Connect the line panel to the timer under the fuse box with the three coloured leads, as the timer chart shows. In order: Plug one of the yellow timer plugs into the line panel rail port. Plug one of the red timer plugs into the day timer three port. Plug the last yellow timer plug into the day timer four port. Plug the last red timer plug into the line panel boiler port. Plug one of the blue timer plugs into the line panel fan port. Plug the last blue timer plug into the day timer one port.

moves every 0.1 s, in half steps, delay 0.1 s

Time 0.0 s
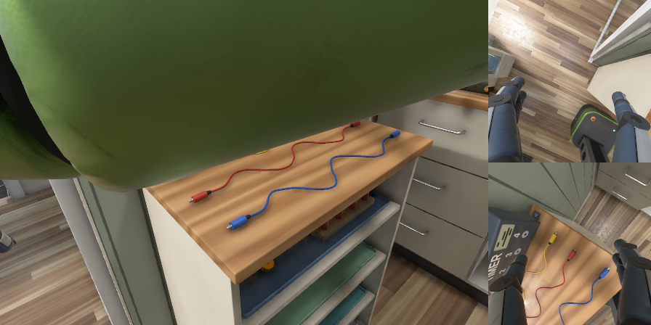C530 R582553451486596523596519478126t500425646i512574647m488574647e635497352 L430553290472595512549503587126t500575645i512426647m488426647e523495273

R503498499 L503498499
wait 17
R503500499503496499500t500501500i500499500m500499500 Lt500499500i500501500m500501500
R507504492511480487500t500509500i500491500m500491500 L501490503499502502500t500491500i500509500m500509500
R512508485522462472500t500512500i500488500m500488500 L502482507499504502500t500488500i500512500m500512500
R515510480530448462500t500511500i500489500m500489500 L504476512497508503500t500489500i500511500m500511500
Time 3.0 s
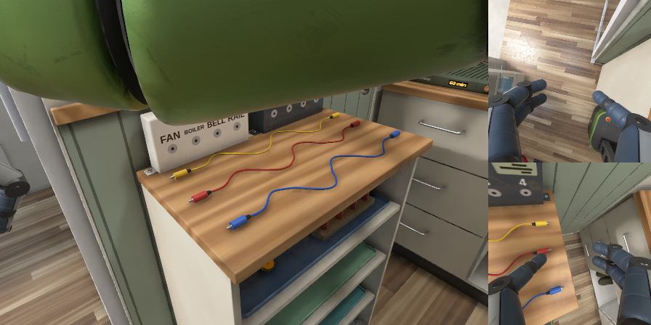C530 R585555444500582557578465552063t500459641i512539641m488539641e637498344 L432548302465593511568517571064t500542641i512460641m488460641e526496276

R494498468518432466500t500511491i500489492m500489492 L532504572485548520500t500489490i500511491m500511491
R493500464515430467500t500510496i500490497m500490497 L539506579484554522500t500489495i500510496m500510496
R495500460515430467500t500509499i500494499m500494499 L547508584484560522500t500490498i500506499m500506499
R493502458513430468500i500495500m500495500 L554510588481566523500t500495500i500505500m500505500
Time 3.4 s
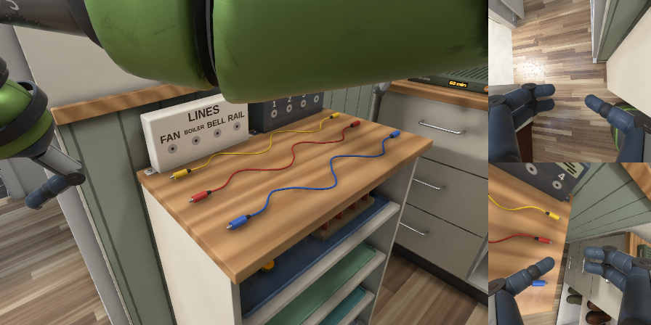C530 R583555438489576564537443573033t500474630i512524631m488524631e639499339 L438549317456589515584534542034t500526629i512475630m488475630e532497279

R495502454510432470500t500501500i500499500m500499500 L563512589481570523500t500495500i500505500m500505500
R495502454505436472500t500505498i500496499m500496499 L568514587481574523500t500498499i500502499m500502499
R498504455505440474500t500502500i500497500m500497500 L573514584481574523500t500492496i500506498m500506498
R501504454502444475500t500505498i500496499m500496499 L577514577482574521500t500497499i500502500m500502500
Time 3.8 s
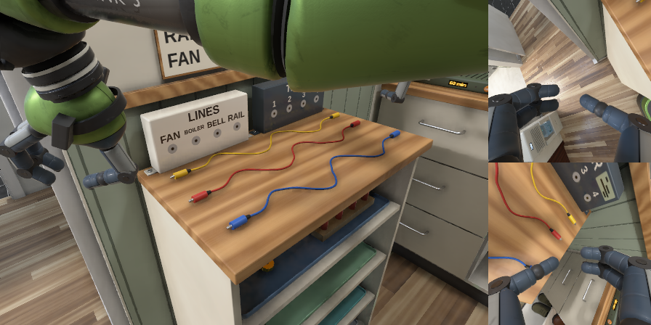C530 R582555431478575562500436577026t500478629i512522630m488522630e641498337 L448551331453585523588548504026t500522629i512479630m488479630e536497280

R503504454501448477500t500500501i500500501m500500501 L581514572482574521500t500493498i500505499m500505499
R503504454499450478500i500500501m500500501 L584514565483574519500t500503502i500499501m500499501
R505504455498454480500 L586516559483574519500
R506504458498458482500 L582514551483570518500
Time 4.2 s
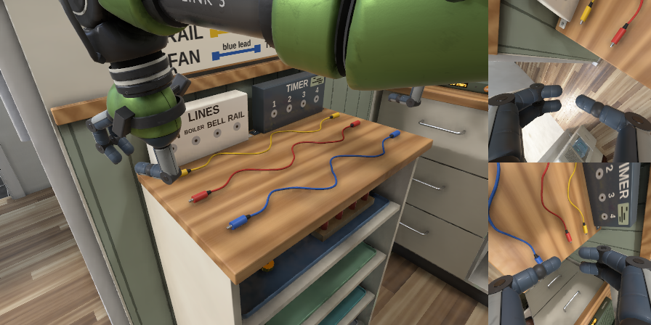C530 R582556423470578555467438571024t500479630i512520631m488520631e643498334 L462554344455582535573556461019t500518628i512482630m488482630e543498280

R506502464497464484500 L574512544486562516500t500502501i500499501m500499501
R504502476498476489500 L550508528490542509500
hold
R501500496
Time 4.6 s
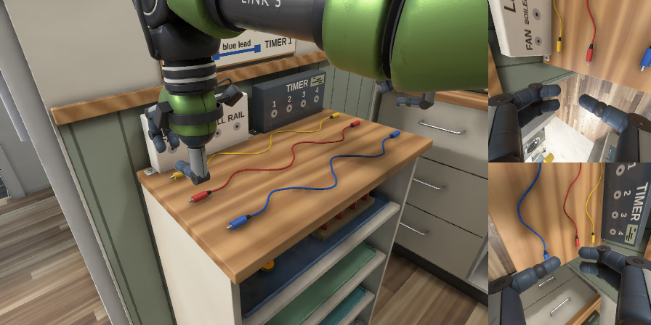C530 R583557417467582547448443563024t500479630i512520631m488520631e644498333 L473556351461582543550558436024t500521629i512480631m488480631e547498277

hold
hold
hold
hold
L503498499
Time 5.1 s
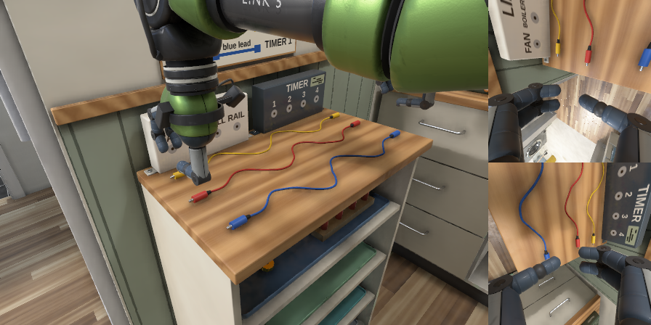C530 R583557417467582547448443563024t500479630i512520631m488520631e644498333 L473556351462582543550557435024t500521629i512480631m488480631e547498277

R503498497 L503498497
hold
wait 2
B501500500
B508497500
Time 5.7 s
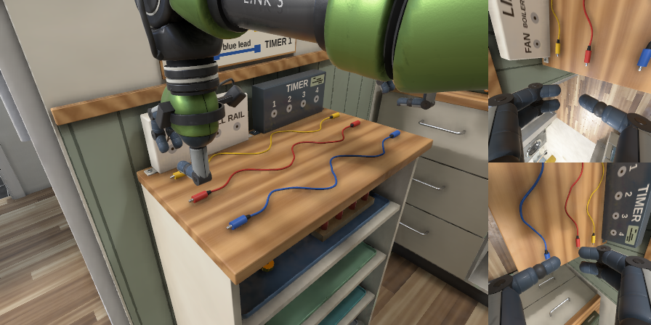C530 R583557417467582547448443563024t500479630i512520631m488520631e644498333 L474556351462582543550557435024t500521629i512480631m488480631e547498277

B520491500
B533485499
B542481499
B544480499
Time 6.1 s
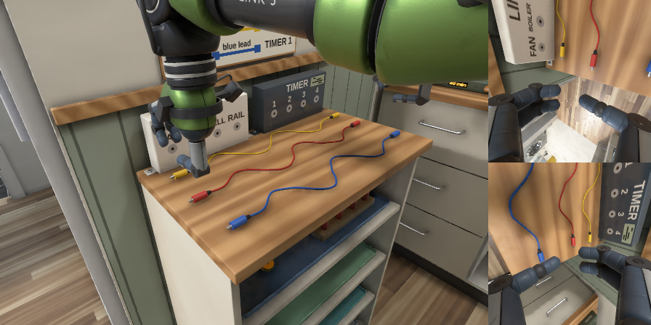C530 R582556423467582548448442563024t500479630i512520631m488520631e642498340 L472556357462582543550558435024t500521629i512480631m488480631e545498285

B539483499
B527488499
B513495500
hold
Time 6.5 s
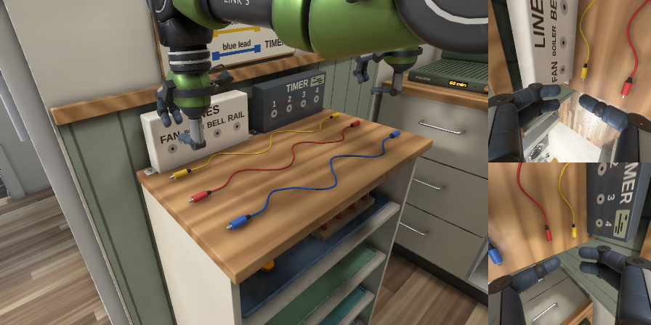C530 R578558445467582546448444564024t500479630i512520631m488520631e639498358 L468557380462582542550556434024t500521629i512480631m488480631e542499303

hold
hold
hold
hold
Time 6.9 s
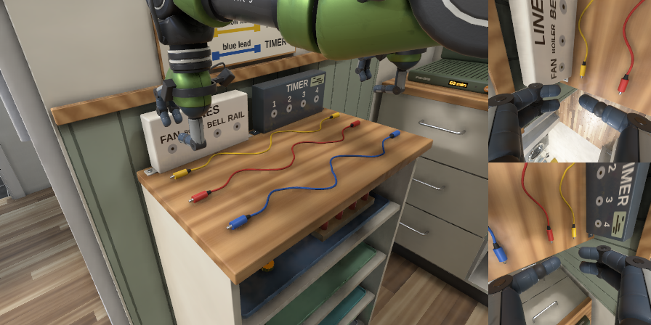C530 R578556441467582547448442563024t500479630i512520631m488520631e639498358 L469556375462582543550558435024t500521629i512480631m488480631e541498303

hold
hold
hold
hold
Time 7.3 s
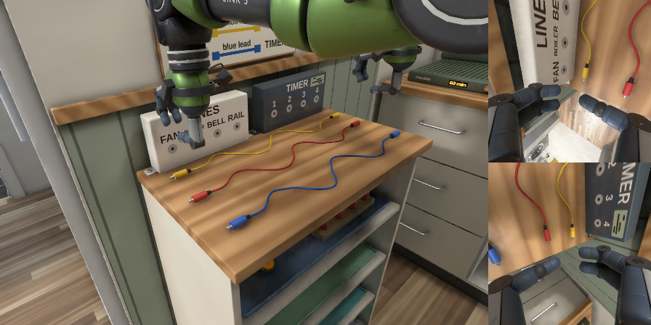C530 R578557443467582547448443564024t500479630i512520631m488520631e639498358 L468556378462582543550557435024t500521629i512480631m488480631e541498303

hold
L500498500
hold
L502500501
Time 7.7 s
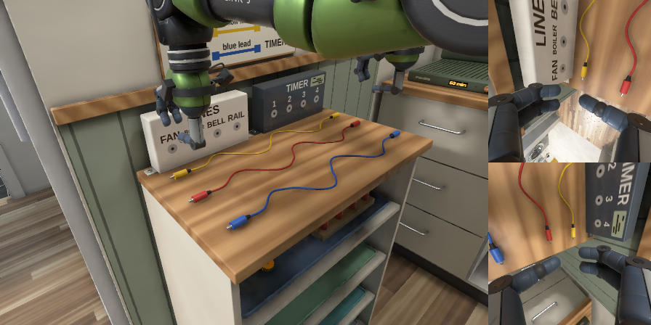C530 R578557442467582547448443563024t500479630i512520631m488520631e639498358 L468556377462582543550557435024t500521629i512480631m488480631e541498303

hold
hold
L501498496
hold
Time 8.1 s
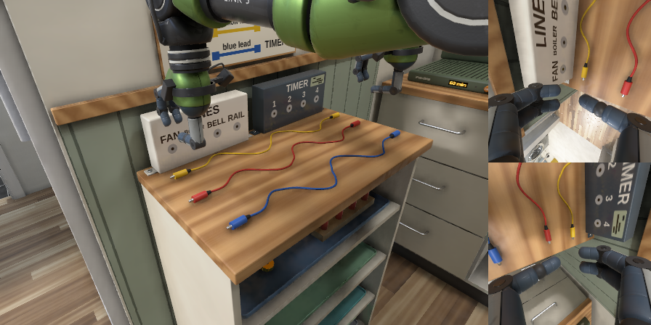C530 R578557443467582547448443564024t500479630i512520631m488520631e639498358 L468556377462582543550557435024t500521629i512480631m488480631e542498303

R499506497498500499500 L499506502502500501500
R493526496497498497500 L501522511508502507500
R487550495492498493500 L499544521513502511500
R481574494486498487500 L499564529518502515500
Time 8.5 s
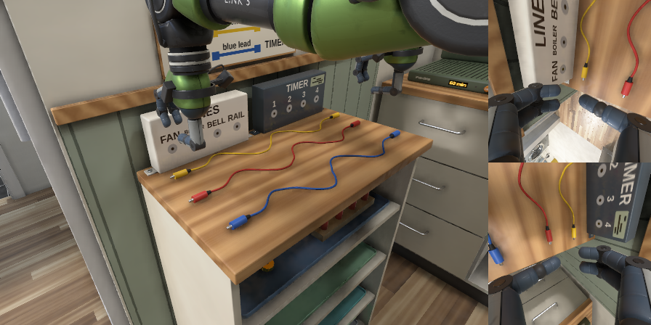C530 R577559442468583546447444564024t500479630i512520631m488520631e638498360 L468558378461580545548560436024t500521629i512480631m488480631e542499302

R479582495477498480500 L495570532516502514500
R482578498470498475500 L495566528
R485562501467500474500 L495556521501502503500
R490548503464502471500 L495546513495500496500
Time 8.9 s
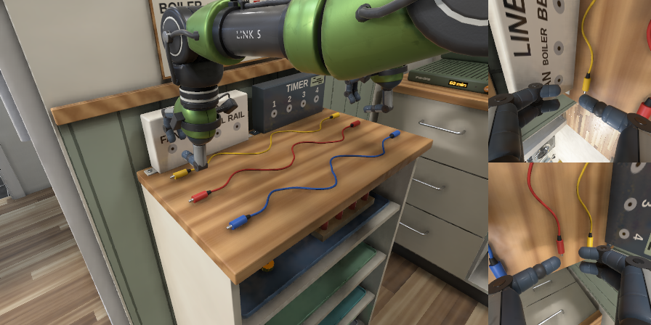C530 R574572441476590536442457569024t500479630i512520631m488520631e631498368 L467569383456574551544568441024t500521629i512480631m488480631e542498303

R494540504464502471500 L497540508489500490500
R496538505465502471500 L496538505482500485500
R497538503469502474500 L497538503477500481500
R499534502475502481500 L497534501479498482500
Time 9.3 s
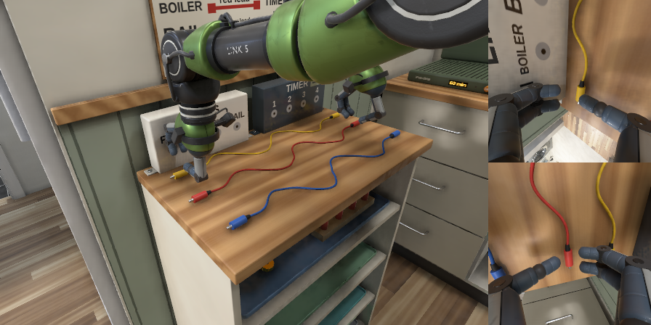C530 R573582442495599513437486576024t500479630i512520631m488520631e615494387 L466578385460580546547560436024t500521629i512480631m488480631e535498311

R500524500482500485500 L501528498478498484500
R503512499490500492500 L507518492475500481500
Ri500500499m500500499 L511510487470500477500
L513506486467500474500
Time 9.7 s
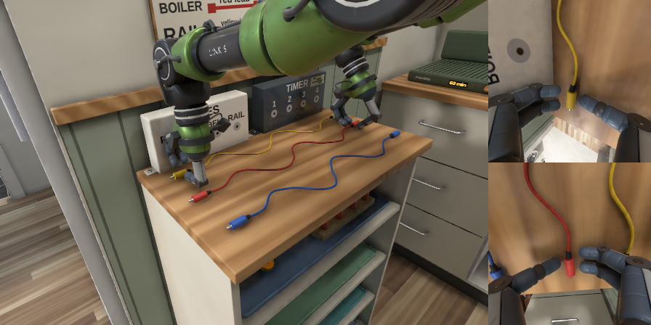C530 R573585442503600503437500577024t500480629i512520631m488520631e609490394 L466583385468588535553548430023t500521629i512480631m488481631e530496317

L512506485465500473500m500499500
Rt500498501 L512508485465500473500
Rt500497501 L512508485463500473500t500501501
L512514485461500472500
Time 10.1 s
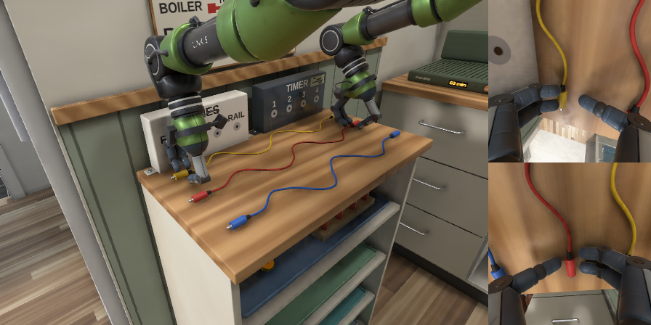C530 R573585442503600502437500577022t500481629i512520630m488520630e609490395 L469584381483597516559523422024t500521629i512480631m488479629e520491328

R500504500t500497502 L511516487465502473500
R500508500t500497502 L510518489477502481500m500497504
L507520492i500497504m500495507
L506520494494500494500m500492508
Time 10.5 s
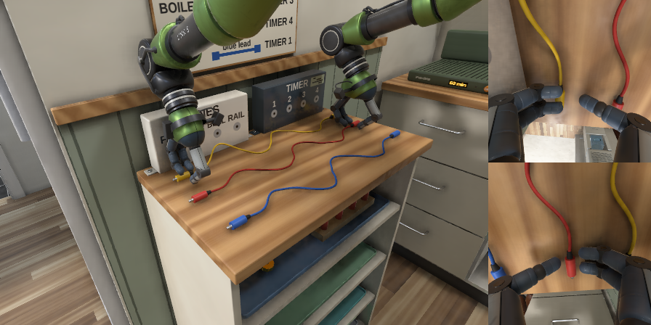C530 R573585442503600502437500577023t500480628i512520630m488520630e609490395 L470584379494600500560504420020t500521630i512483627m488485625e513485337

Rt500497503 Li500495506
R500508500 Li500494507m500489510
Ri500500501 Li500493507m500488511
Rt500496504 Li500492507m500486511
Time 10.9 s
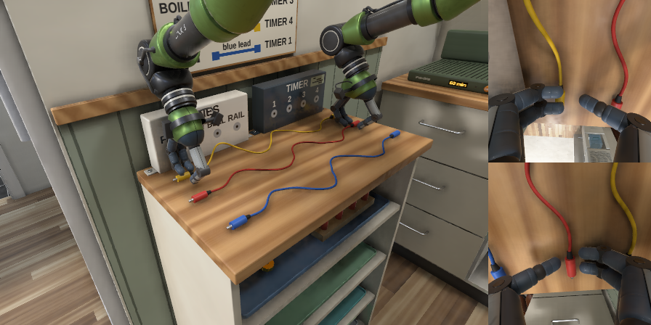C530 R573585442503600502437500577023t500480628i512520630m488520630e608489396 L470584379495600499560502420020t500521630i512483628m488486625e511484338

L504518495501500498500i500492508m500484512
L504508495511500506500i500491508m500483512
L502498494521502513500i500490508m500482513
Rt500496503 L501490492529502520500m500483511
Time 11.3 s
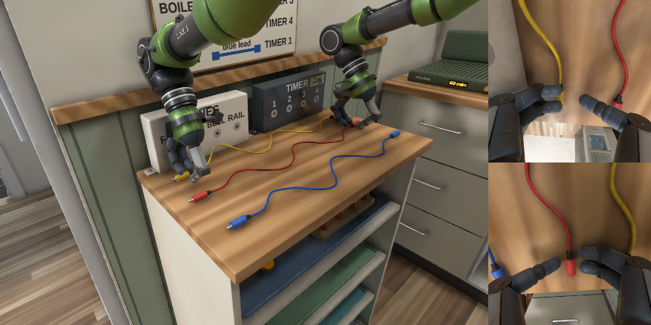C530 R573585442504600502437501577024t500479629i512520631m488520630e608489396 L470583380492600503560507420023t500521630i512480631m488482630e513486336

R501510498t500496504 L496482494537502527500m500486508
L491472497546500533500i500501498
L485462499551500536500i500505496m500505497
L485462499550498538500i500506495m500511493
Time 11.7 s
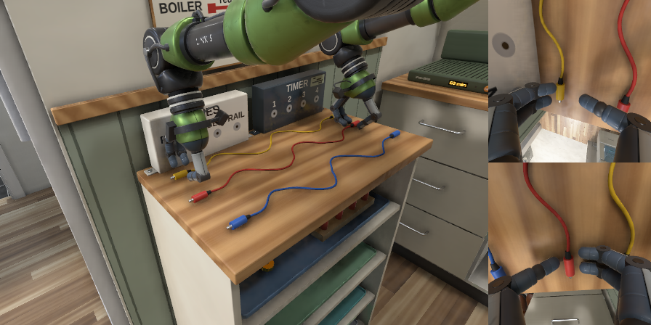C530 R573585442504600502437501577025t500478630i512520631m488520630e608490396 L469579380476594526556535425033t500521630i512475635m488467639e526495320

L485466501548498538500m500512493
L486472504542500531500m500507495
L491482501527500520500
hold
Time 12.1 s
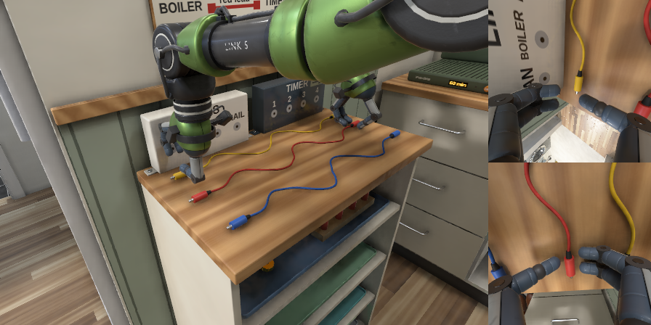C530 R573585442504600502437501577024t500479630i512520631m488520630e608490396 L465573380457575550545566440025t500521630i512480631m488479631e540498304

hold
hold
hold
Rt500497503
L502500501
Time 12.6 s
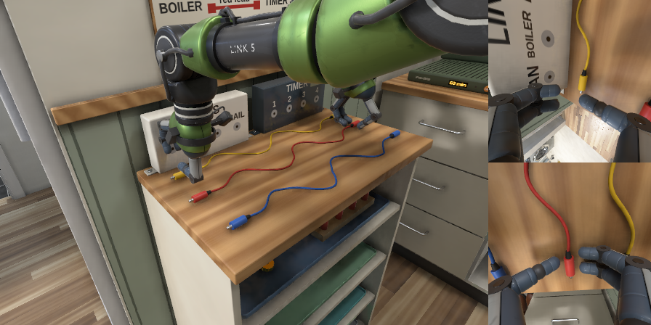C530 R573585442504600502437501577024t500479630i512520631m488520630e608489396 L465573380456574551544567441025t500521630i512480631m488479631e541498303

L502502501
hold
hold
hold
L506510513493502496500
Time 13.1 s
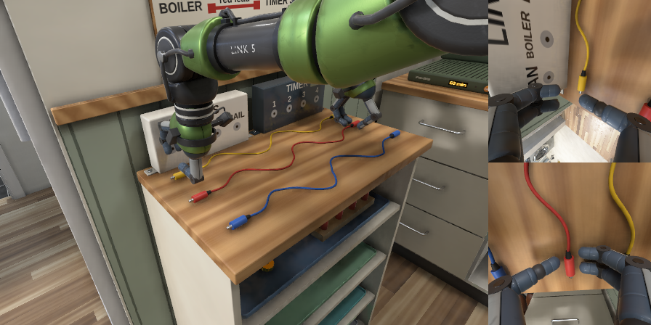C530 R573585442504600502437501577024t500479630i512520631m488520630e608489396 L465573381456574551545567441025t500521630i512480631m488479631e541498304

L509522524484504490500
L507534528476504483500
L503540522473502480500
L500536513477500481500
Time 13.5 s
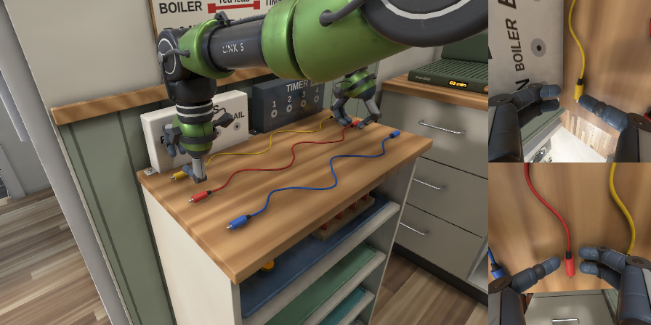C530 R573585442504600502437501577024t500479630i512520631m488520630e608489396 L466577384462581545547558434025t500521630i512480631m488479631e537498308

L501530504480500485500
L504520495478500484500
L508512490473500480500
Rt500498503 L508506488468500476500
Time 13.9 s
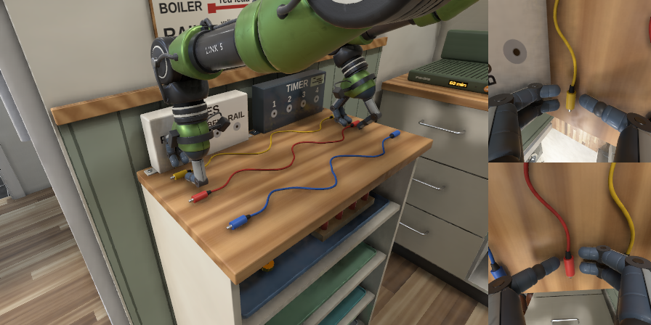C530 R573585442504600502437501577024t500479630i512520631m488520630e608490396 L467583384472591531553542426024t500521630i512480631m488480630e527495319

L510506489466500476500
L508508490466500476500
L508508490466500476500
L508508488464500475500
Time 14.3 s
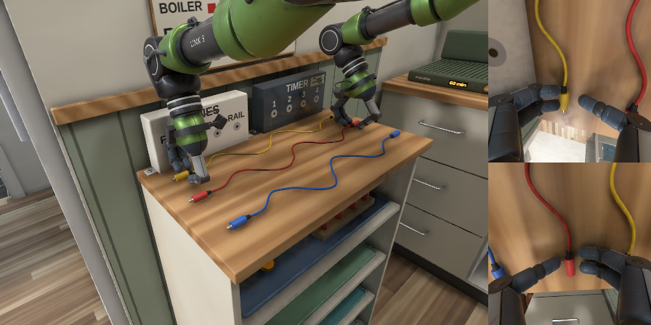C530 R573585442504600502437501577024t500479630i512520631m488520630e608489396 L469584381485598513558519421022t500520629i512480631m488481630e519491329

L508508490466500476500t500502501
L507508492475500481500
Lt500503502
Rt500496502 L503506499t500504502m500498501
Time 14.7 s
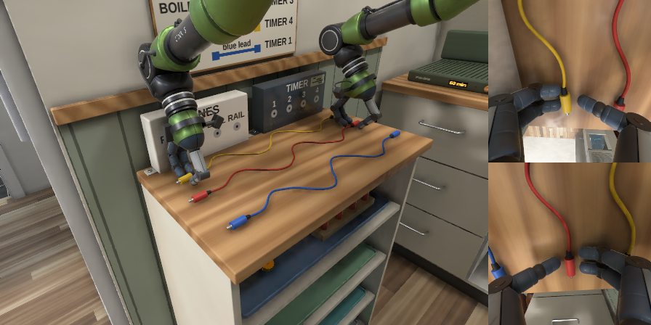C530 R573585442504600502437501577024t500479630i512520631m488520630e608489396 L471585379495600499559502419021t500519628i512480631m488482630e511484338

Lm500497501
Lt500505502
Rt500497503 Lt500506503
Lm500497500
Rt500502502i500496500m500496500 Lt500500502i500504500m500503500
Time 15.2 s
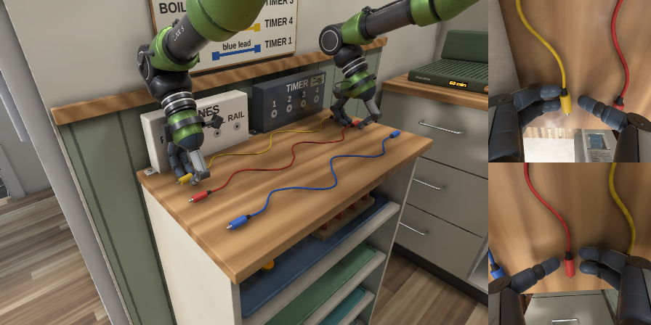C530 R573585442504600502437501577024t500479629i512520631m488520630e608489396 L471585379496600498559501419022t500519628i512480630m488481631e510483340

Rt500504501i500495500 L502506501498502499500t500497502i500505500m500505500
Rt500504501i500495500m500495501 L502508501
R500510500t500504501i500495500m500495501 Lt500497501i500505500m500505500
Rt500504501i500495500m500495500 L501508503t500496501i500505500m500505500
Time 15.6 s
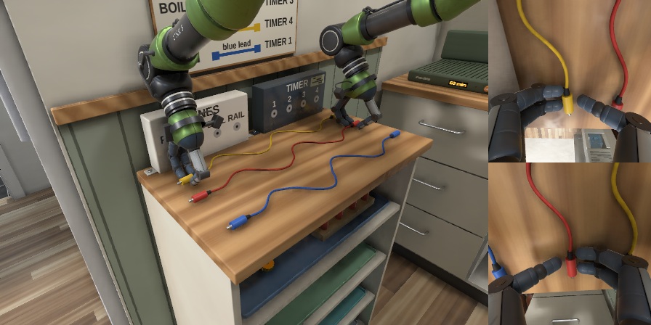C530 R573585442504600502437501577018t500481629i512516631m488517630e608490395 L471585379497600497558499419016t500517628i512484630m488485631e509482341

R499510502t500504501i500495500m500494500 Lm500505500
Rt500504501i500495500m500494499 Lt500497502i500504501m500505500
Rt500498501i500495500m500500499 Lt500499500i500501500m500502499
Rt500501499i500498499m500497498 Lt500492496i500506497m500506496
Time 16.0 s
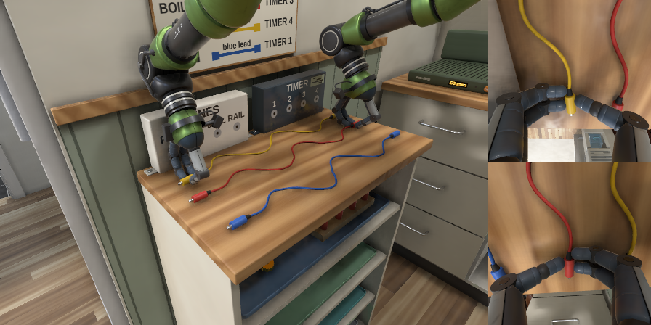C530 R573585442504600502437501577009t500485628i512511630m488512631e608490395 L471585379497600497558499419009t500515629i512488630m488489631e509482342

Rt500508496i500495497m500493496 Lt500486490i500510493m500511492
Rt500515491i500491494m500488493 Lt500485490i500511493m500512492
R503498499505500504500t500515491i500489494m500487493 L503498499507500504500i500511494m500513493
R503486497512498508500 L503484497512502508500
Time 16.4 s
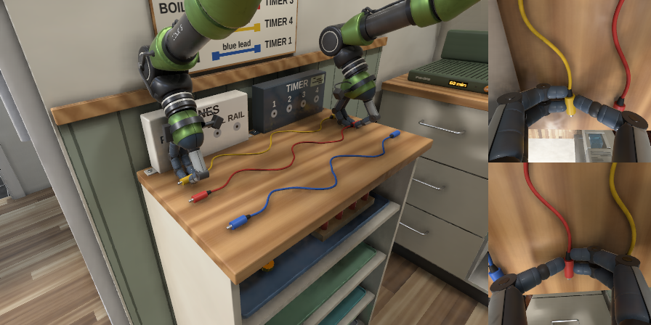C530 R573586442503600502437500577006t500486627i512509629m488511630e609490395 L471586380497600497558499419006t500513626i512489628m488490629e509482342

R503472497519488517500 L508468496523512514500
R503460492527476526500 L512454496531522519500
R501450492531464532500 L520444496537532521500
R496446492531458532500 L527436503541540522500
